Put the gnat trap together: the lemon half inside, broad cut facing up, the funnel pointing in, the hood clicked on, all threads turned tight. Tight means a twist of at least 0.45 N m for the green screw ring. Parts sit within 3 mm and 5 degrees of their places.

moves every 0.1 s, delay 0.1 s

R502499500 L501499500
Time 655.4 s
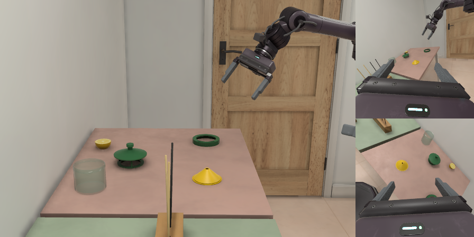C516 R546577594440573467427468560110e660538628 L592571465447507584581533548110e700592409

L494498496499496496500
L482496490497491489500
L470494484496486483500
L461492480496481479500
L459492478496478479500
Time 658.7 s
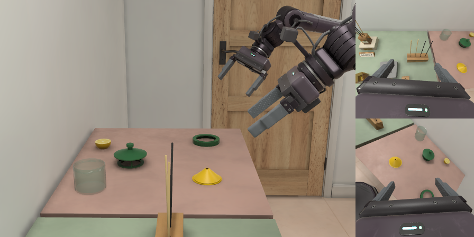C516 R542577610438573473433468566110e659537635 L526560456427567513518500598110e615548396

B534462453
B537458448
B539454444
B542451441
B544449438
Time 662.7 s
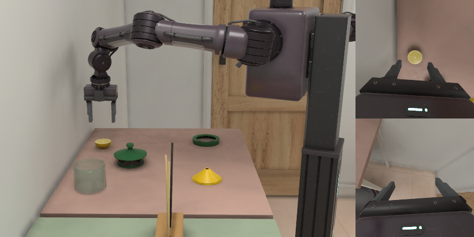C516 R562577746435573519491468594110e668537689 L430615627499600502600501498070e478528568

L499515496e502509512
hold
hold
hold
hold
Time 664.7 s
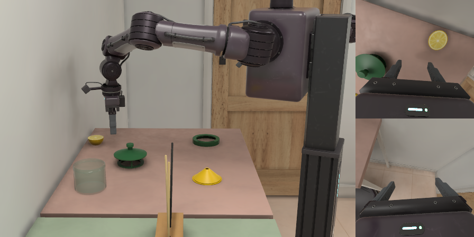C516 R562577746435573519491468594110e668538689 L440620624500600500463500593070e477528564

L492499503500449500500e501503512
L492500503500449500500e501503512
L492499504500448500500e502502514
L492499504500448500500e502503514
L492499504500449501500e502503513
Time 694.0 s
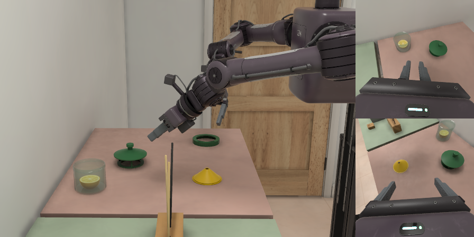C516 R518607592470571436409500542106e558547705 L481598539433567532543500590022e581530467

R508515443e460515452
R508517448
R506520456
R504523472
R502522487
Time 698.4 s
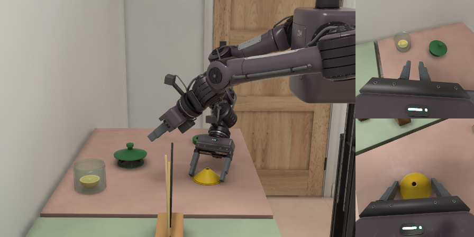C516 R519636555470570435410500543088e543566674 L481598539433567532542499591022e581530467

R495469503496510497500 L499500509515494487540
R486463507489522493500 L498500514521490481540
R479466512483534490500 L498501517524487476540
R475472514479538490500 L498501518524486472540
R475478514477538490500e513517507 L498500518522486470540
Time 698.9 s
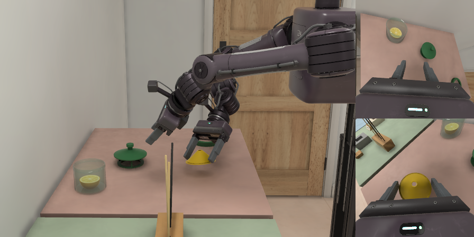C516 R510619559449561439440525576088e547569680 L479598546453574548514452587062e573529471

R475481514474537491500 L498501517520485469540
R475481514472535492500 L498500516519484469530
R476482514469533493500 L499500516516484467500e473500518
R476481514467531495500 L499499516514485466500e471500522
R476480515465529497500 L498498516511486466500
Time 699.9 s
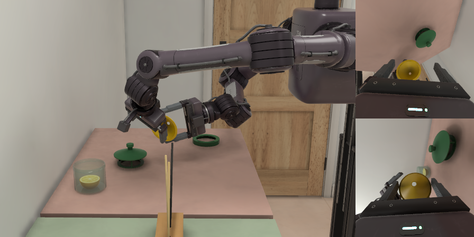C516 R484600574405517472517599502088e555586670 L477599560503570571422457545106e549531489

R495493505489505502500
R499497502496502501500
hold
hold
hold
hold
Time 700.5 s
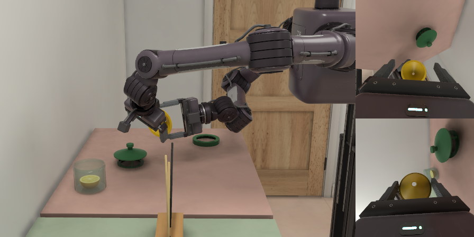C516 R483598575404513476515598491088e555588667 L477599560504570571422458546106e549531489

hold
L501499502
L501499503
hold
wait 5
L507500511500501500500
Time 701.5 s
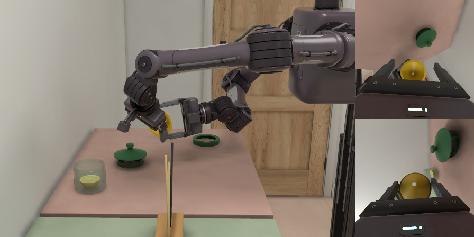C516 R483598575404513475515598491088e555588667 L477599560504570571422458546106e549531490

L513501520
L514501522
L512500519
L510500515
L507499511
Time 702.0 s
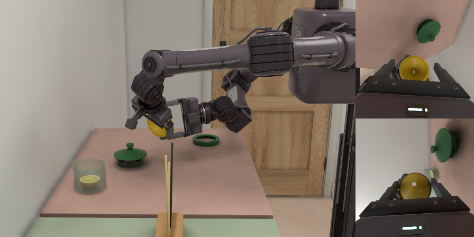C516 R483598575404513475515598491088e555588667 L482600570504570571422458547106e550533489

L504499506
hold
L502499501
L501499501500501500480
L501499501
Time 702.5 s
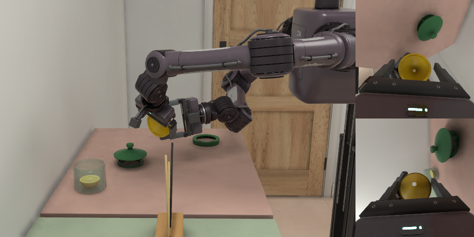C516 R482598575404513475515598491088e555588667 L483599571504570571422458547106e549533489

hold
hold
hold
L502499500500499500496
hold
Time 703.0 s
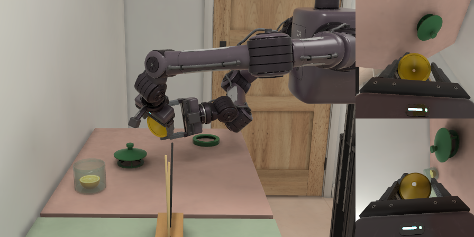C516 R483598574404513475516598491088e555588668 L483599572504570571423458547088e550534489

hold
hold
hold
R501499502500500501518
Re498496500
hold
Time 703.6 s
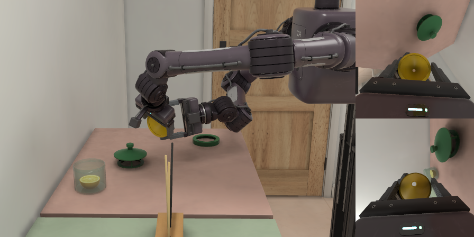C516 R483598574404513475515598491088e555587668 L483599572504570571422457546088e550534488

hold
hold
L501499502
R506499507501500500500 L496500495499501504500
R513500520503499499500 L488500484497503511500
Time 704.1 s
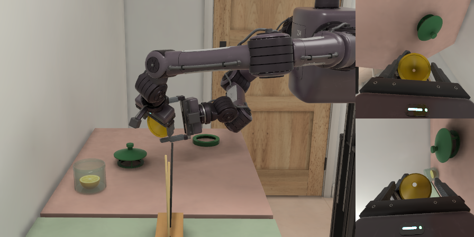C516 R483598576404513475515599492106e555587669 L482600570503571571423456547088e550533488

R514500522504499499500e498489522 L487499482497503511500
R508499512e484478510 L494499492498501506500
Re476471499 L499500499
Re475468495
Re477467493
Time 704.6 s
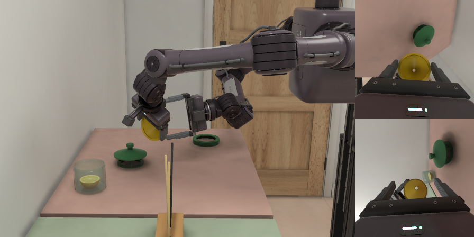C516 R486599581404514475516599495106e547575673 L478600565497573568429450550088e551532487

Re479467491
Re481466490
Re483466488
Re485466486
Re488468486
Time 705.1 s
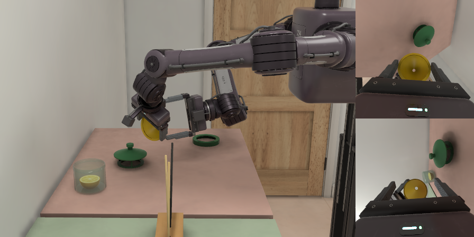C516 R486599581404514475516599495106e537556666 L479600566497573568429450550088e551532487

Re491468487
Re493471488
Re496474491
Re498478494
Re499481496
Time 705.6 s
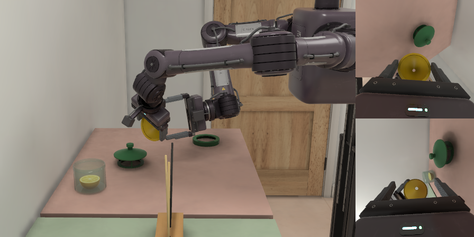C516 R486598581404514475516599496106e533539657 L479600565497573568429450550088e551532487

Re500484499
Re500485501
Re501489502
Re500490503
Re500490503
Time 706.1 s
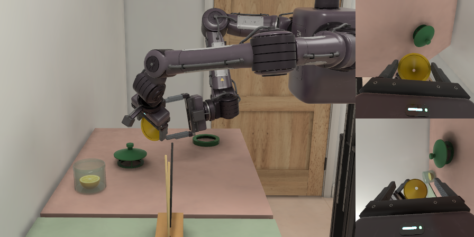C516 R486599581404514475516599496106e533528654 L478600566497573568429450550088e551532487

Re500492503
Re500494503
R502500502500500499504e501494504
R508503514511498496500e503494525 L494500494496503511500
R517507530526494492500e508501556 L484501485491507527500
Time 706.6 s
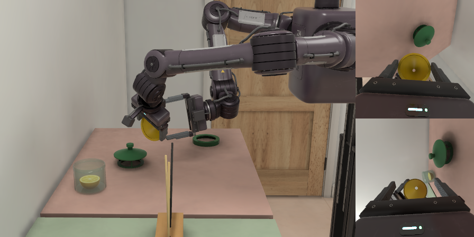C516 R488599583405518475518598502106e534523658 L477600564494574567434447553088e551531487

R521508536534491490500 L479501481487509534500
R519508532534490490500 L479501482484509533500
R516509528533488490500 L479500481482509531500e506493496
R514510527532486490500 L480501480481509528500e504491498
R514509527531484490500 L480501479479508527500
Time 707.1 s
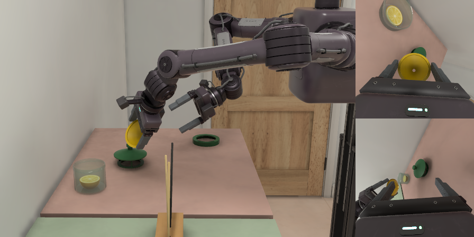C516 R498604600417551478528572563110e545539692 L465601554458577548482441579088e557528482

R515508528531481489500 L479500479476508527500
R517508529531479488500 L479499478473509527500
R518508529530476487500 L479499478471508525500
R518509530528474486500 L482501480472506521500
R518508530526473485500 L487506486479504515500
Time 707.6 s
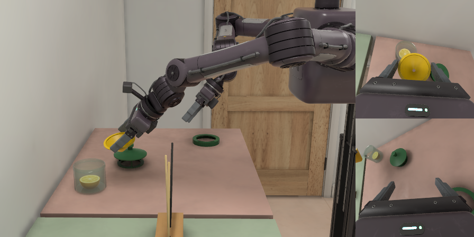C516 R507609615441579484502521598110e551533699 L453602542428567520515487598088e557526482

R519508530523471485500 L493510492487503509500
R519507529521469484500 L497507496494501504500
R520507529519468484500
R520506528515467483500e506490504 L502498500500500500500
R519507528513467482500
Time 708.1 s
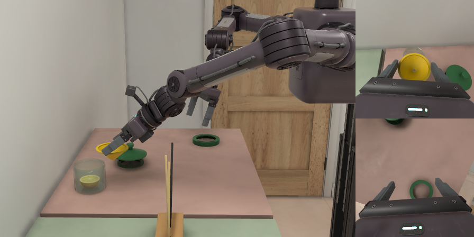C516 R517614632476597493446493584110e556527704 L451605539423563514518500598088e556527483

R518511526510468483500
R516516522507473486500e497492495
R510519515504483491500
R505518508502491495500
R503511503
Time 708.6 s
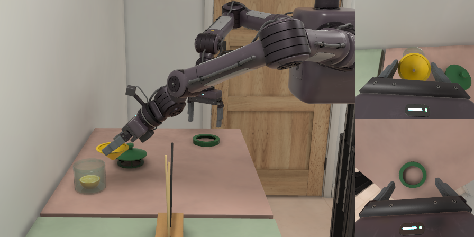C516 R523622641500600499416500554110e555526703 L451605539423563514518500598088e556527483

R502503501501499500500
hold
L501499500
hold
R500499500
hold
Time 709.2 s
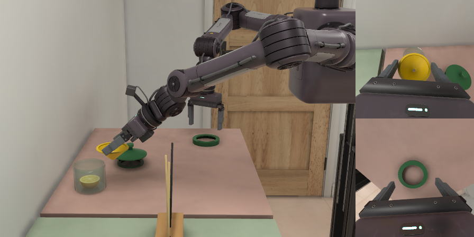C516 R524623642500600500416500553110e555526702 L451605539423563514518500598088e556527483

hold
hold
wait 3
L486501502
L471503504
R501500500 L465508506
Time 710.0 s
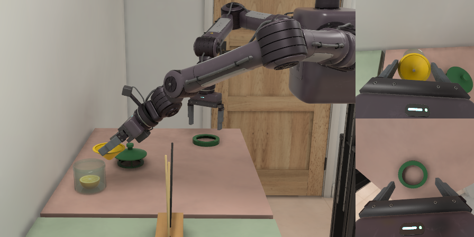C516 R524623642500600500416500554110e555526702 L444606540423563514518500598088e551528487

L468513505
L480518504
L492520502
L498517500
L500512499500500500515
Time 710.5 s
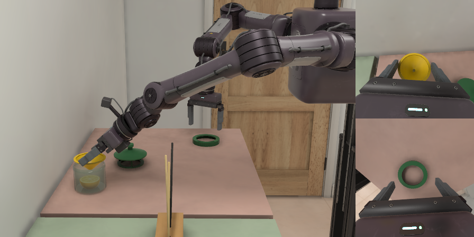C516 R524623642500600500416500554110e555526702 L434614542424563514518500598088e545533495

L501506499
hold
hold
hold
hold
hold
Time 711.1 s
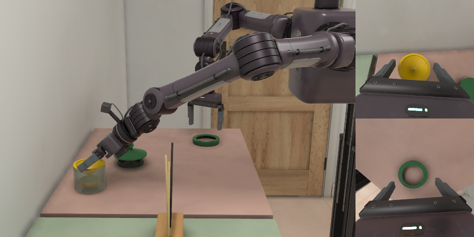C516 R524623642500600500416500554110e555526702 L434617542424563514518500598103e544535496

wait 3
L506486499
L511474498
L512472497
L510478498
L505487500
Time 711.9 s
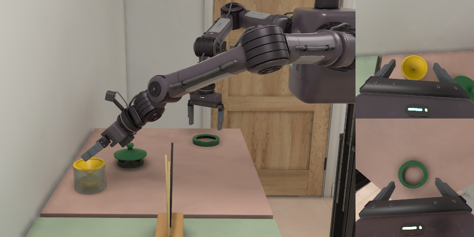C516 R524623641500600500416500554110e555526702 L438607541424563514518500598103e548530491

L502495501
R500500500
hold
hold
hold
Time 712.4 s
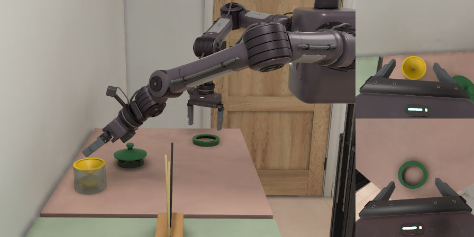C516 R524623641500600500416500554110e555526702 L438606541424563514518500598103e548530491

R503510498
R503522495
R503526496499501500500
R502524499
R501518500
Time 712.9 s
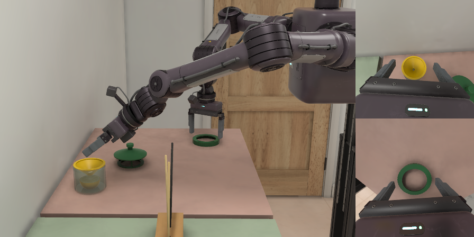C516 R524634640500600500416500554110e552531700 L438606541424563514518500598103e548530491

R501512500
R501506500
hold
hold
R501499500500500500484
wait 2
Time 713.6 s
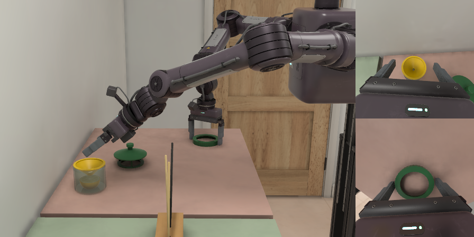C516 R524637640500600500416500554110e551533700 L438606541424563514518500598103e548530491

hold
hold
hold
hold
R501499500500500500490
hold
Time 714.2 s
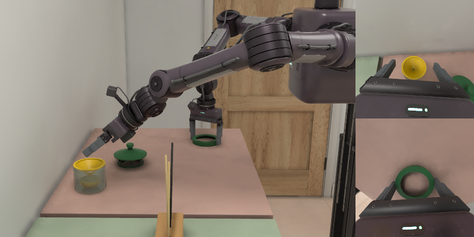C516 R524637640500600500416500554099e551533700 L438606541424563514518500598103e548530491

hold
R501485500 L511490506500501500500
R501469500e504483502 L522480512500503500500e507487493
R502457501 L531471517499504500500
R503450501 L537467520499505499500
R502448500e509467501 L538465522500506498500
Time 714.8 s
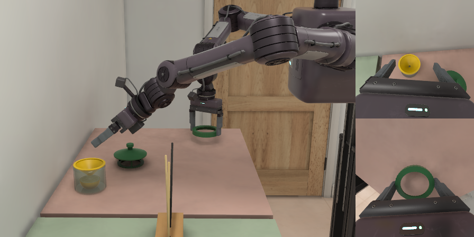C516 R524623640500600499416500554099e555525702 L448597547425563517523501597103e554523485

R500451500e509458495 L537465522500506498500
R500461500e508468495 L537466522499506499500
R501473500 L538466522499506499500
R501486500 L539466523500506498500
L538465523500505498500
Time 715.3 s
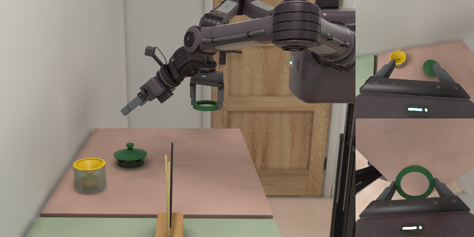C516 R524602640500600500416500554099e560511702 L469578558428565525533501594103e562515480

L537466522500505499500e508483501
L535468521500505499500
L528474517500505499500
L520482511
L510491505500501499500
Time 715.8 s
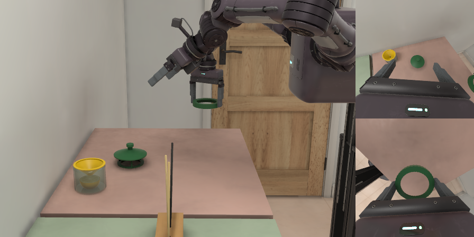C516 R524601640500600500416500554099e559511702 L487562569432566531542500591103e567508480

hold
hold
L501499500
hold
hold
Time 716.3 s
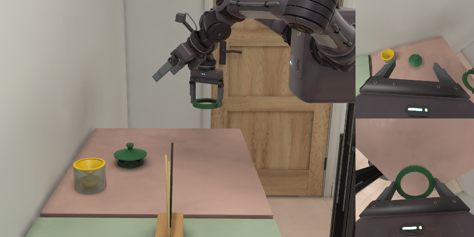C516 R524602640500600500416500554099e559511701 L488560569433567531542500591103e567508481

hold
hold
B501500501
B506499508
B515497522
B525496538
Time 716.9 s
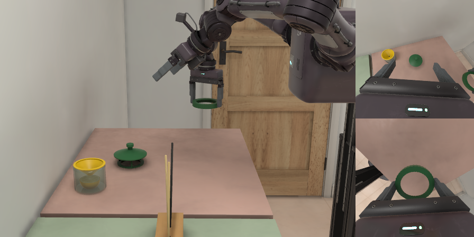C516 R523601639500600499415500553099e553511700 L488560567432567530541500591103e567508479

B534495551
B541495559
B544495564
B544495565
B540495561
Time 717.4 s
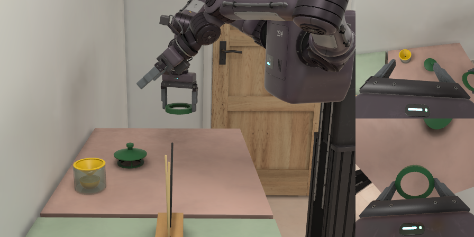C516 R493602618501600500406501534099e509511683 L474561541428567515520500598103e572508471

B535496553
R504498501500500501500 B528496542
B519497529
B508499514
hold
